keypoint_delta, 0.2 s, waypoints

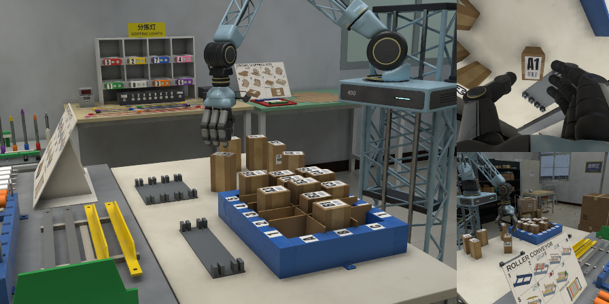R -26 357 1607, 0 100 0, -40 0 -91, 65, tips 0 -45 176, 30 43 178, 0 43 179, -30 43 178. Camera 548, 0 25 97, 100 2 0

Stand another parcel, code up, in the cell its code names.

R500511499500500505497500496t500500500i500500500m500500500r500501500
